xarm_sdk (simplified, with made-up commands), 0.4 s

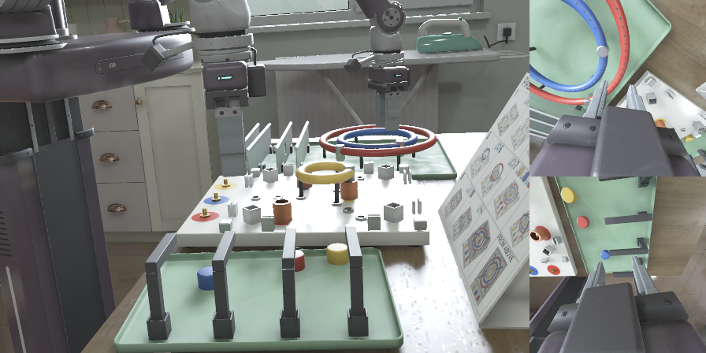R 429 -230 201, 0 0 -100, 43 -90 0, 50. L 475 397 119, 0 -1 -100, 62 -78 1, 37. Base. Camera 767 -855 383, -41 87 -28, 91 41 -7
right.set_servo_cartesian([429.0, -230.2, 201.0, -179.9, -0.3, 25.7])
right.set_gripper_position(448)
left.set_servo_cartesian([474.6, 396.6, 119.0, 179.7, 0.6, 38.6])
left.set_gripper_position(331)
base.move(0.0, 0.0, 0.0)

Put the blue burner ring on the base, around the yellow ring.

right.set_servo_cartesian([428.9, -230.0, 201.0, -180.0, -0.3, 25.7])
left.set_servo_cartesian([488.1, 454.4, 95.3, 179.8, 0.1, 49.5])
base.move(-0.1, -0.2, 0.0)
